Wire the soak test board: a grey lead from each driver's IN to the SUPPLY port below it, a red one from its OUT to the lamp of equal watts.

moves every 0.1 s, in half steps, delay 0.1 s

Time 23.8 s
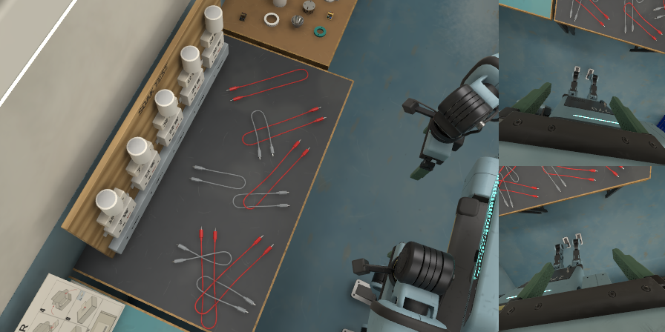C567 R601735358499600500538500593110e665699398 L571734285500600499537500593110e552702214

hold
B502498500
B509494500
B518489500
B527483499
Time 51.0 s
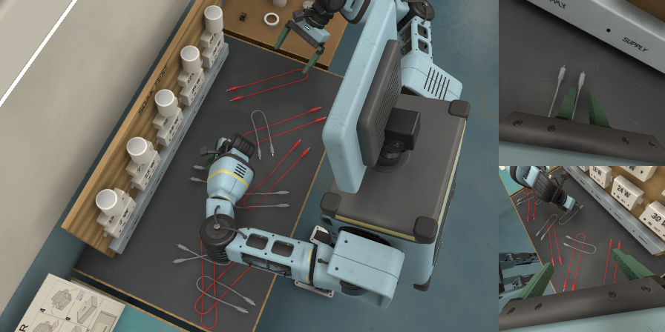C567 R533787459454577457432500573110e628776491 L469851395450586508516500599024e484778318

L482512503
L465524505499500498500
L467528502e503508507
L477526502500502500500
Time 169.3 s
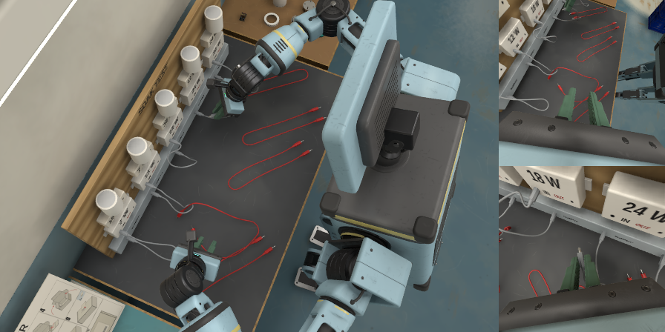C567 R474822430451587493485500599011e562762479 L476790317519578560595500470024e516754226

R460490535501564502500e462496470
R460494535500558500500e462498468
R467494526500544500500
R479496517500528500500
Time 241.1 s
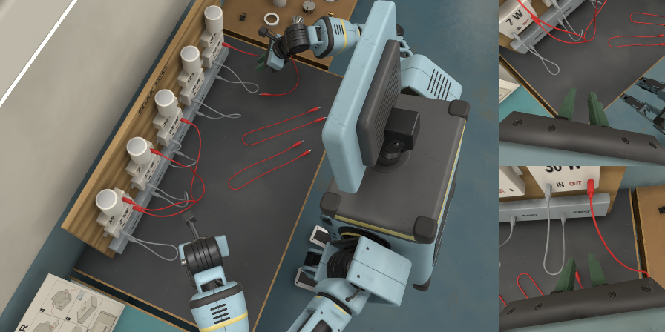C567 R511828479447584511520499598024e615797486 L474788315493596529598500522024e510752231

R546580463500484504500
R530576473499486503500
R514562486499490503500
R499542496500494500500
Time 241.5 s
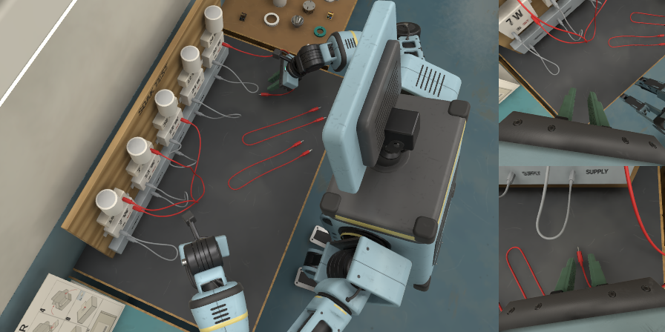C567 R521845471443582505508500600024e628797484 L474788315493596529598500522024e510752231

R494522500
R494508502500500500500
hold
hold
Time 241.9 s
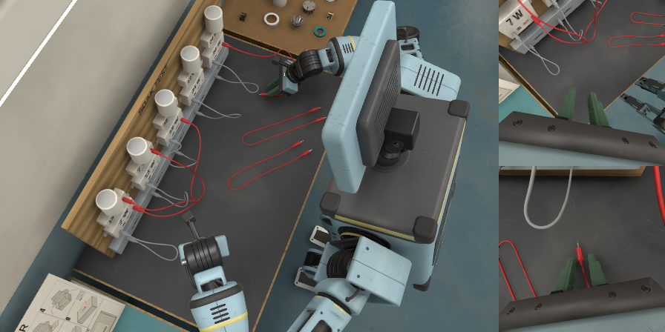C567 R520851471443582503505500600024e627800483 L474788315493596529598500522024e510752231

R495506498500498500500
R489512494
R489514494500498500500
R490514497
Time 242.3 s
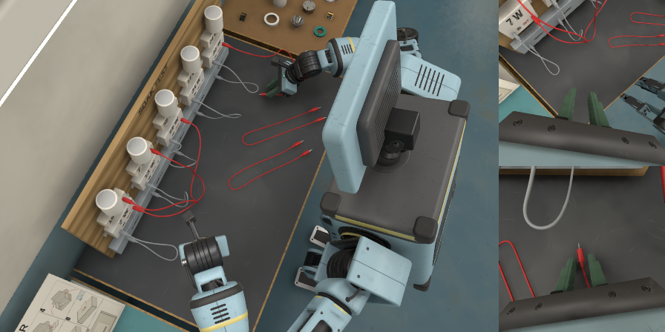C567 R519852470443582503504500600024e626801482 L474788315493596529598500522024e510752231

R491518499
R491522499
hold
R498504501
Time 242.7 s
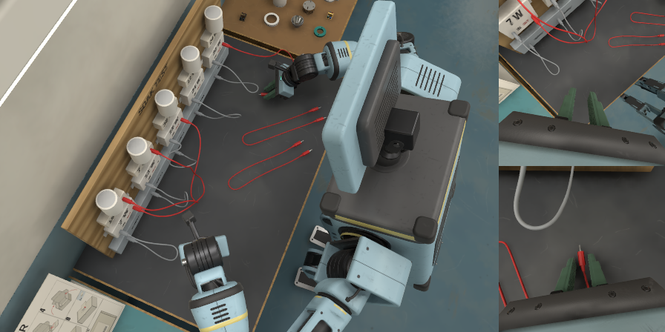C567 R517856470443582502503500600024e624804480 L474788315493596529598500522024e510752231

hold
hold
R498502501500500500476
R498500501
hold
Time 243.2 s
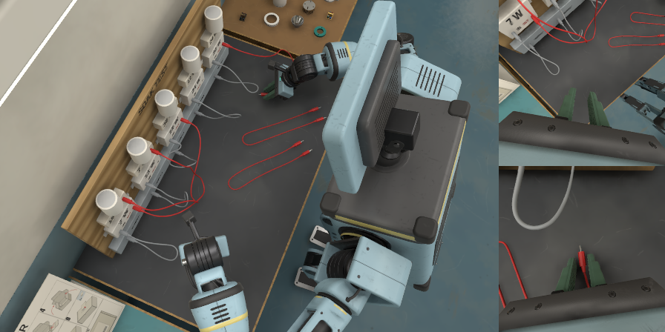C567 R517856469443582502503500600015e624804480 L474788315493596529598500522024e510752231

hold
hold
hold
R506488498
R513474495
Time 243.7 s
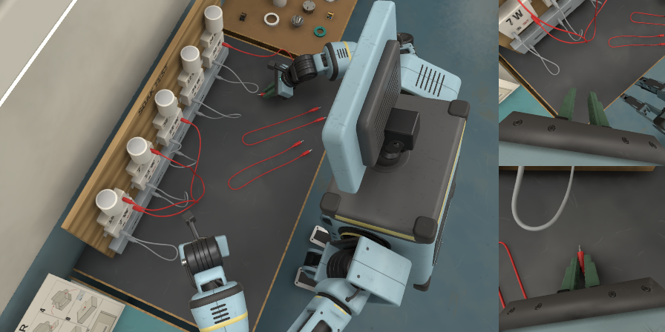C567 R517856470443582502503500600011e624804480 L474788315493596529598500522024e510752231

R515452488
R511436479500502500500
R490424469500506500500
R466424462500508500500
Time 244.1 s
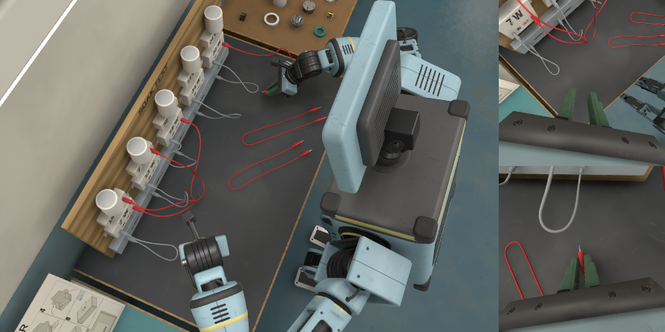C567 R519847467442582503504500600011e626800483 L474788315493596529598500522024e510752231

R444428455500510500500
R433436449500510500500
R429442444500510500500
R427444445500512500500
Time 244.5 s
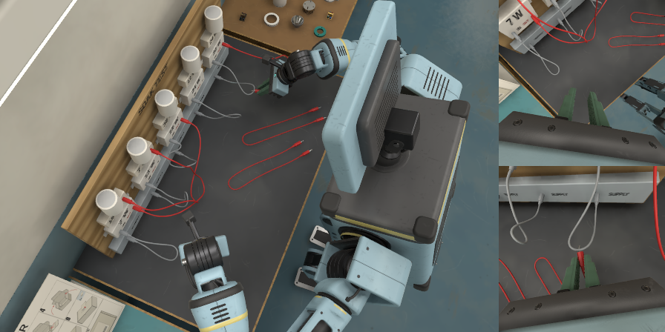C567 R509831457443582506511500599011e610807480 L474788315493596528598500522024e510752231

R425444445500512500500
R426444443500512500500
R426446443501512502500e385486457
R426446443501512502500
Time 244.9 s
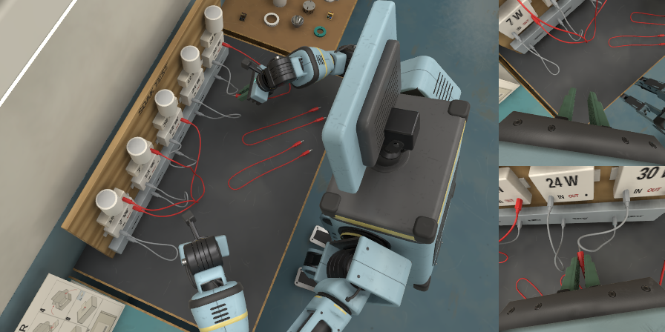C567 R493819445444582511520500598011e583810471 L474788315493596528598500522024e510752231

R427446445500512500500
R427446445500512500500
R426446443501512502500
R427448445501512502500
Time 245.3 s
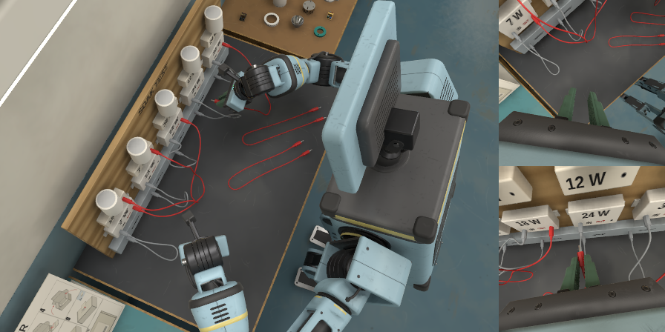C567 R477807432445582516529500596011e560804460 L474788315493596528598500522024e510752231

R427450451500512500500
R429454457500510500500
R445466468501506502500
R465478481501504502500
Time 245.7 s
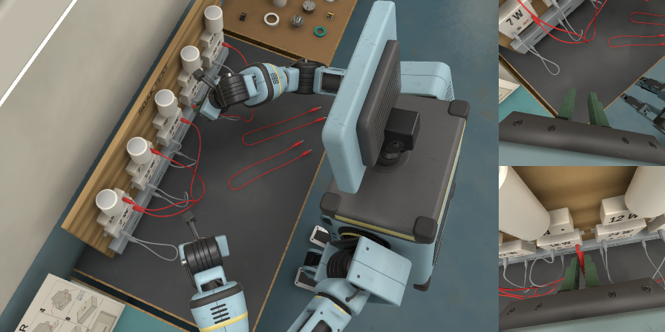C567 R461796421447582521537500593011e543793446 L474788315493596528598500522024e510752231

R484490493
hold
hold
hold
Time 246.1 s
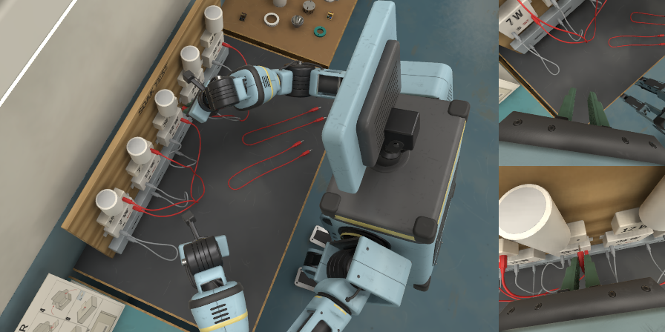C567 R456793419447582522539500592011e539790442 L474788315493596529598500522024e510752231

R491500504500502500500
R481502507
R478500509500502500500
R479500508
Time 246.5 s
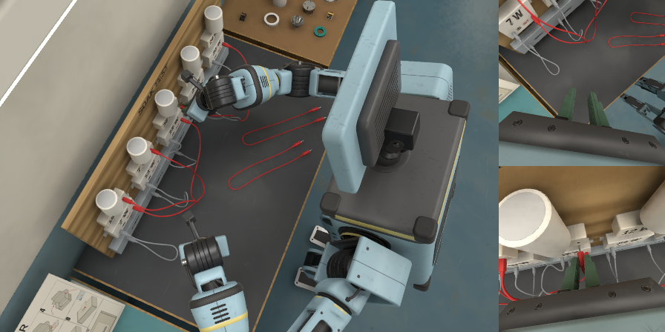C567 R454793419447582523540500592011e539789441 L474788315493596529598500522024e510752231

R483498507
R485498506
R489500504
hold
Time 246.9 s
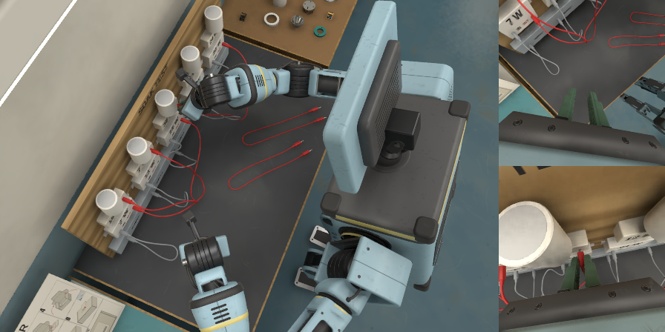C567 R451793421449583523540500591011e538787440 L474788315493596529598500522024e510752231

hold
R484500508501500504500
R476498511502500506500
hold
hold
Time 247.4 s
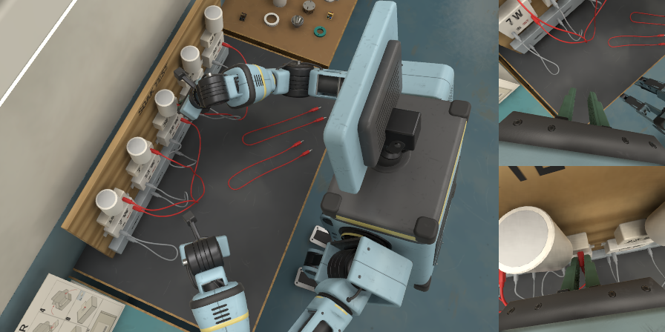C567 R450793421448582523540500591011e537786440 L474788315493596529598500522024e510752231

R493500503500500504500
R502500499499500503500
hold
R502500499
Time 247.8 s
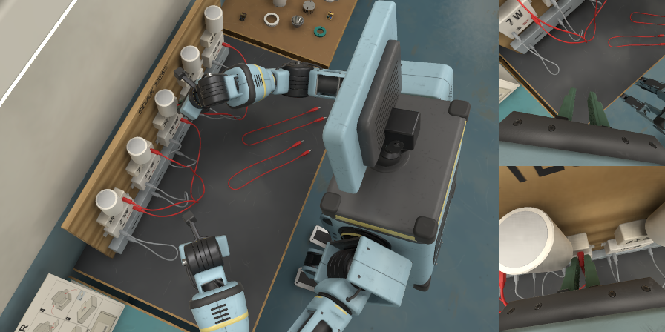C567 R450793421448582523540500591011e537787440 L474788315493596529598500522024e510752231

hold
hold
R502500499500500500513
hold
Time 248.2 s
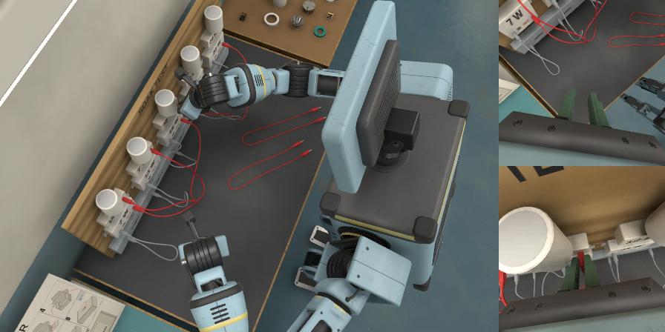C567 R450793421447582523540500591011e538787440 L474788315493596529598500522024e510752231

hold
hold
R502500499
R509488496
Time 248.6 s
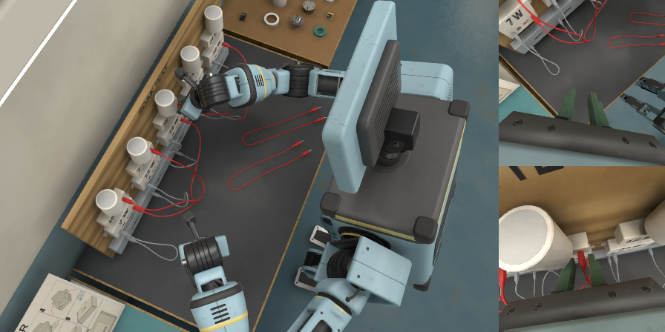C567 R450793421447582523540500591024e538787440 L474788315493596529598500522024e510752231

R521474492e499488509
R540462487500494500500
R556460483499486498500
R563476486499470498500
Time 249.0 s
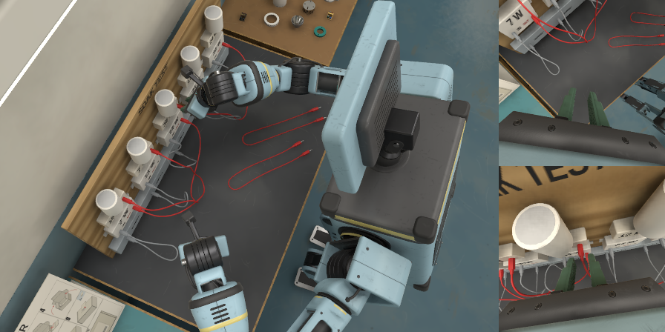C567 R457787419447582521537500593024e538786442 L474788315493596529598500522024e510752231

R562498495499454498500e538520560
R562522504501442497500e556522577
R563534508501434497500e565530573
R563542508499430496500e570538563
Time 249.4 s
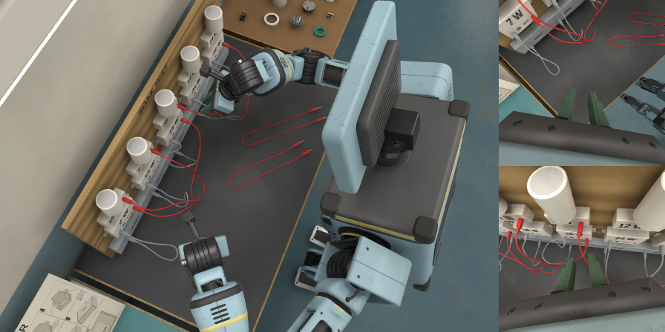C567 R470788418443582502502499600024e546790454 L474788315493596529598500522024e510752231

R562544506499430496500
R563542508499430496500
R566542509499430496500
R566542509499432498500
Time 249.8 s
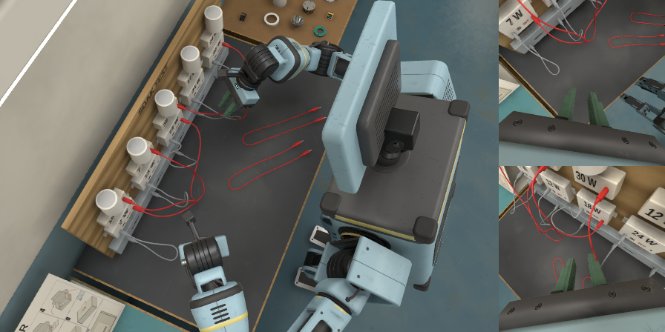C567 R484797420451583473452500588024e561797466 L474788315493596529598500522024e510752231

R566542511501432497500
R569542512501430497500
R569542512499432498500
R570542514502432499500
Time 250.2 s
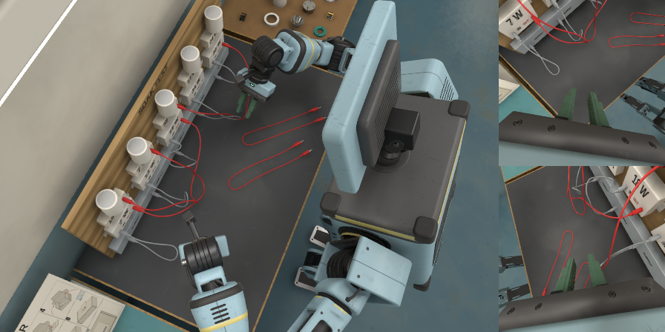C567 R499806422472584453415500552024e573801473 L474788315493596529598500522024e510752231

R569542516502430499500
R568542514501432497500e525494516
R569542516502432499500e524482523
R570540520502432499500e524472527
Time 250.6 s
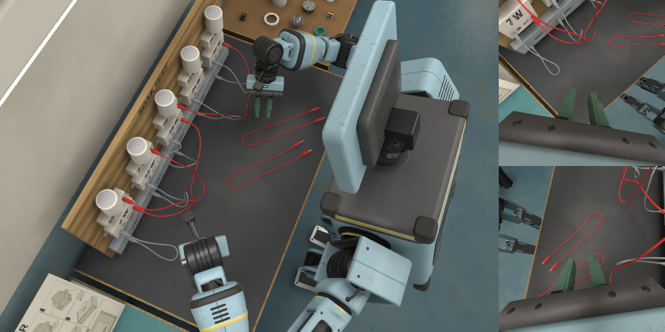C567 R514815425499585447400500503024e581801477 L474788315493596529598500522024e510752231

R570542520502430499500e518468525
R568540521500430500500e514462525
R567540523500432500500e512466521
R568540525502432499500e510468520
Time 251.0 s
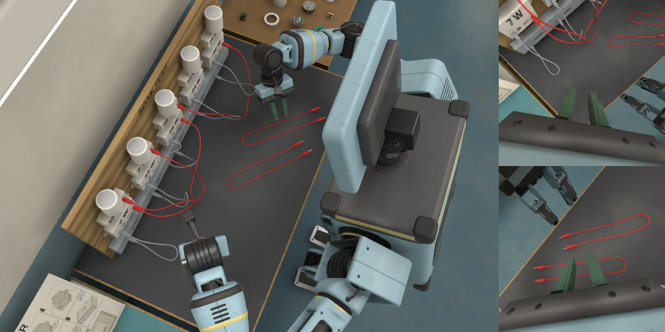C567 R529825429525585454412500452024e585794482 L474788315493596529598500522024e510752231

R567540523501432502500e507466517
R565540524501432502500e508470514
R564538527501432502500e506474510
R564540527500432500500e506478510
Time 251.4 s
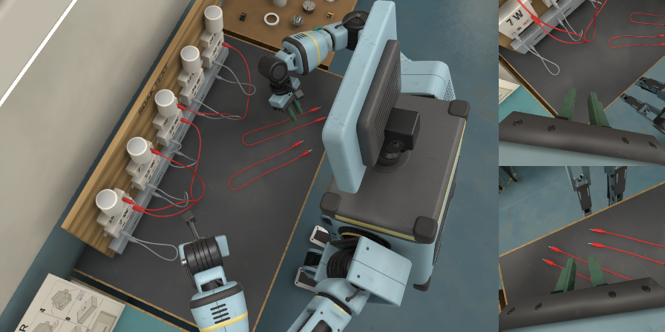C567 R544834435543586473447500415024e587788486 L474788315493596529598500522024e510752231

R562540527500432500500e509488507
R557538525501434502500e511490506
R552534523499440503500e511488506
R539526517498456501500e508492505
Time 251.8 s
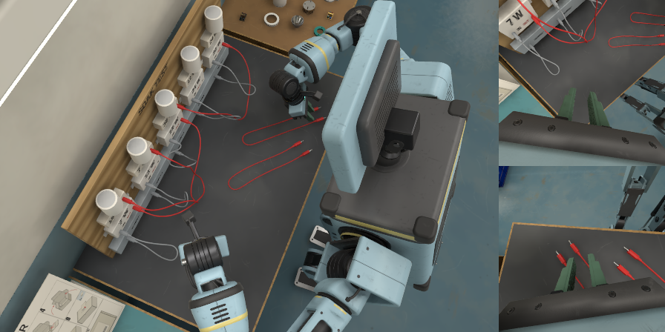C567 R557842440550586498495500400024e589784488 L474788315493596529598500522024e510752231

R525518510500472500500
R511508506501486502500
hold
R500500500500500500500
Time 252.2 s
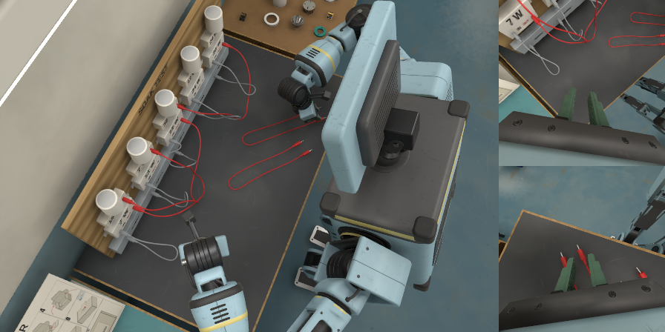C567 R562846443549587507514500401024e591783489 L474788315493596529598500522024e510752231

hold
R500502500500498500500
R505516502500482500500
R510534503499468498500e484508493
R512542504501470497500e483502494
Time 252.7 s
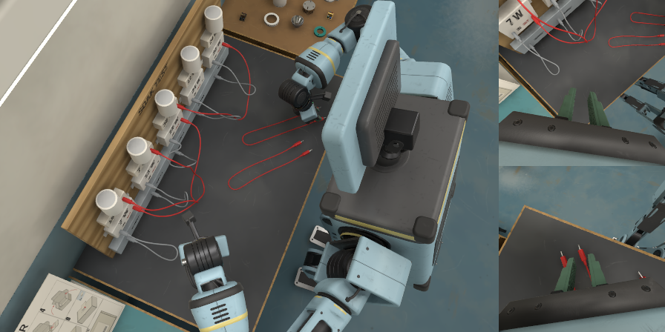C567 R563848443549587512523500403024e591784489 L474788315493596529598500522024e510752231

R510538505500480500500e490504495
R508534503500490500500e499508496
R505528502
R501514502
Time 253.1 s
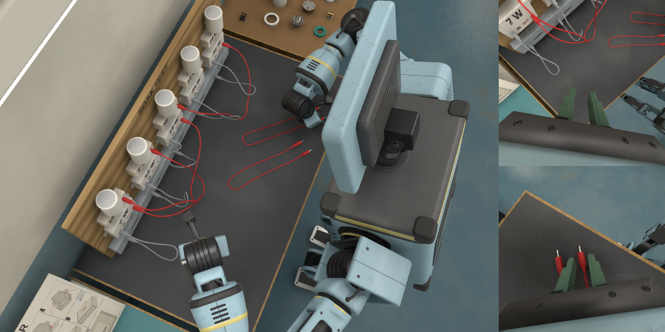C567 R565856444547586518536500407024e588785487 L474788315493596529598500522024e510752231

R502506499
hold
hold
R502504499498500501476
R502502499
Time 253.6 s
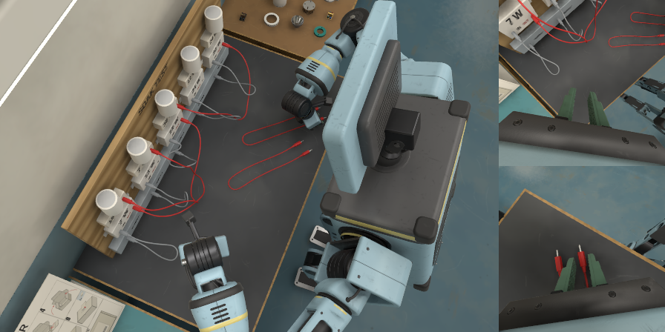C567 R565857444547586519536501407024e588786487 L474788315493596529598500522024e510752231

hold
hold
hold
R502486499
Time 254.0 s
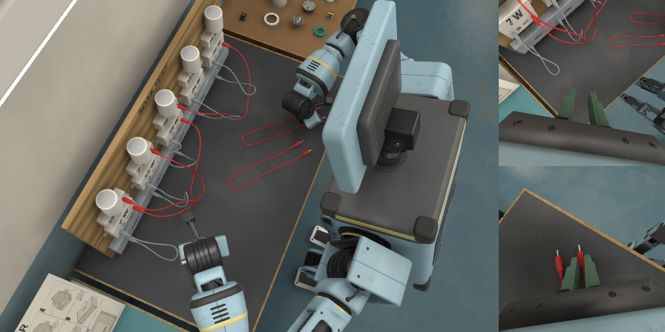C567 R565857444547586518536500407011e589786487 L474788315493596529598500522024e510752231

R500468500500502500500
R494446500500512500500
R489432498500526500500
R480430497500542500500
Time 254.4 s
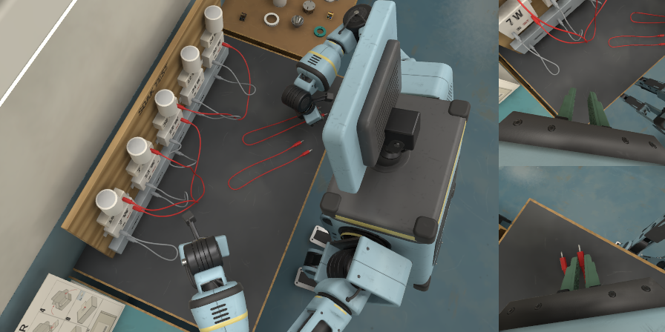C567 R564848444548587515530500405011e590783488 L474788315493596529598500522024e510752231

R473434498501554497500
R469440497501562497500
R467442498500564500500
R464450497500566500500e514472509
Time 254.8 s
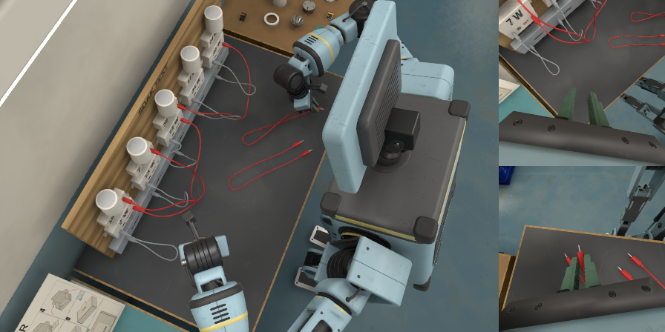C567 R558834443550586494488500401011e592777491 L474788315493596529598500522024e510752231

R458460497500566500500
R452474499500566500500
R446486500500564500500
R442492501500564500500
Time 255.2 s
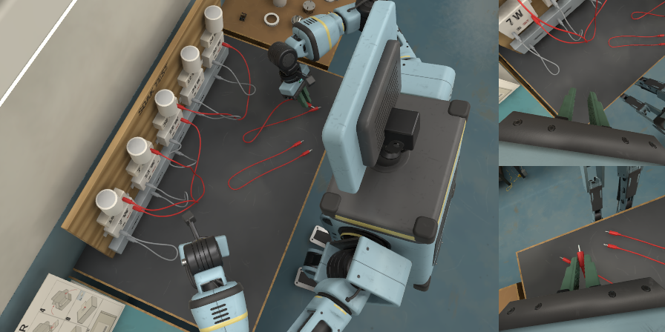C567 R548826442541586470442500419011e595773492 L474788315493596529598500522024e510752231

R441496502502566499500
R439498502503566501500
R439498504501566502500e508492503
R440496506501566502500
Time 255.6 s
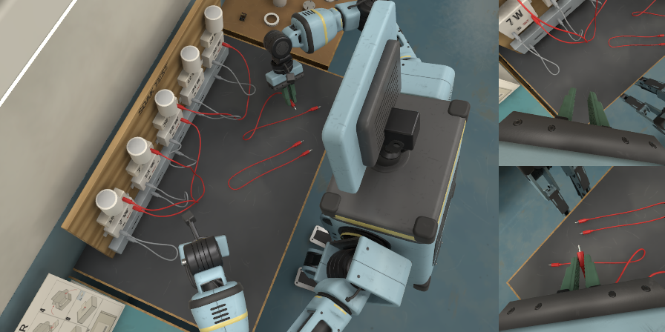C567 R535825443522586455410500456011e595773492 L474788315493596529598500522024e510752231

R438494505500564500500
R438496505500564500500
R438496507501566502500
R439496509501566502500
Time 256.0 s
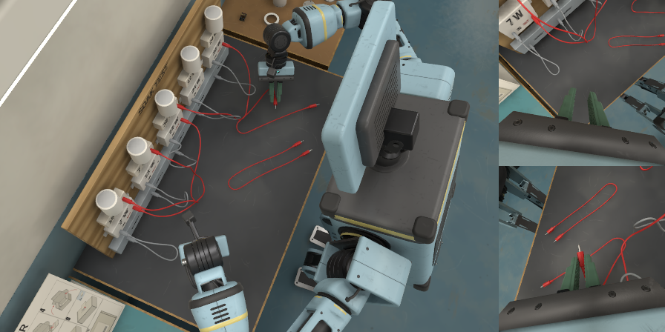C567 R521824444498586449400501505011e596772493 L474788315493596529598500522024e510752231

R440496511501566502500e500494500
R438496511502566499500e494490500
R438496511502566499500
R439496513500564500500
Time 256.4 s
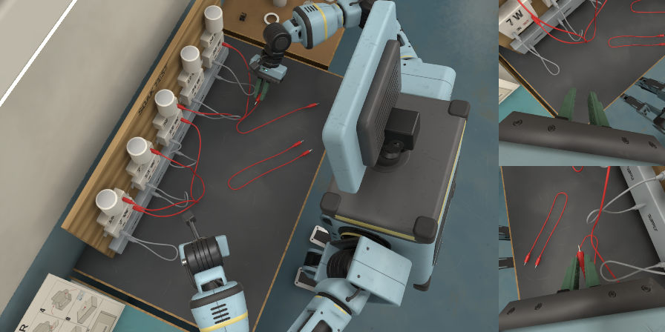C567 R508823447474586457415500553011e596771493 L474788315493596529598500522024e510752231

R441494514501564502500
R441496514503566501500
R441496514501568502500
R442494516500566500500e459496488
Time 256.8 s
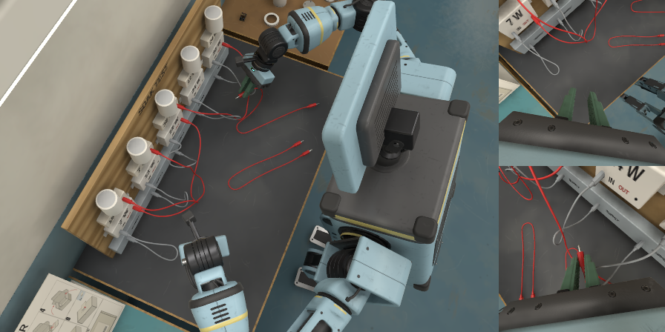C567 R495822450456586475450500587011e591771492 L474788315493596529598500522024e510752231

R444494515500566500500e451496485
R444494517502566499500e445500481
R444498517502566499500e439504476
R444494517501564502500e435502472
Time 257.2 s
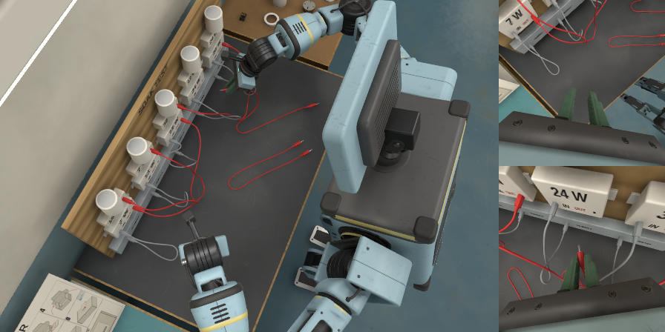C567 R482820454450587499497500600011e581771488 L474788315493596528598500522024e510752231

R451496517501560502500
R462494513501546502500
R475496508500528500500
R489500504500514500500
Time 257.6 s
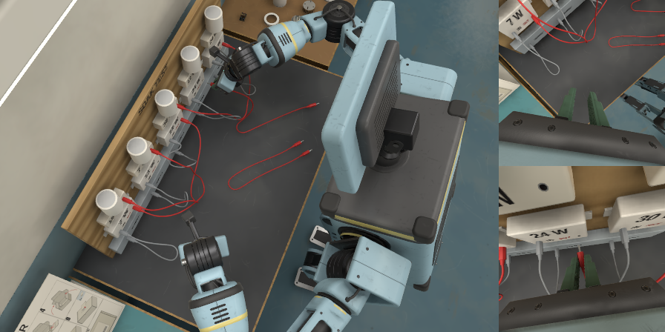C567 R473820457453586518536500593011e568772482 L474788315493596529598500522024e510752231

hold
hold
hold
R493500503
R486500508501502497500
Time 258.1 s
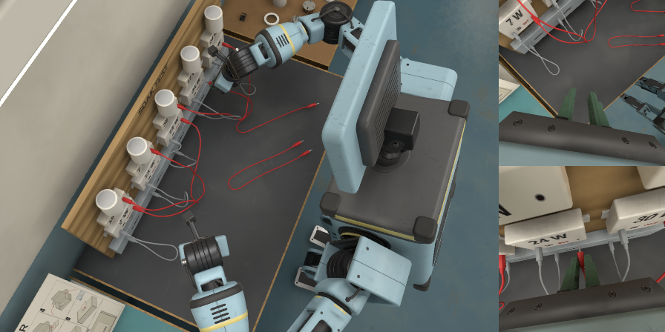C567 R472820457453586520539500592011e566772481 L474788315493596529598500522024e510752231

R482500509
R481500507
R483500507
R485498506
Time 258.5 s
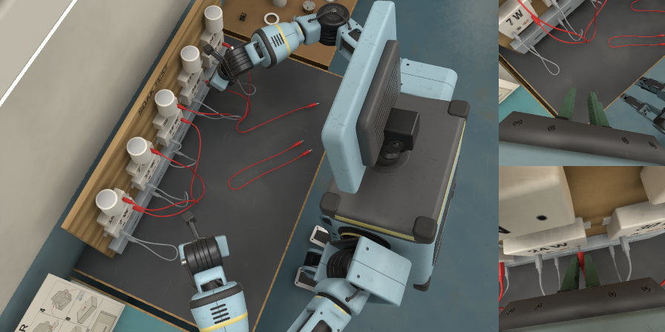C567 R469820459455587521540499592011e564772479 L474788315493596529598500522024e510752231

hold
hold
hold
R485498506502500506500
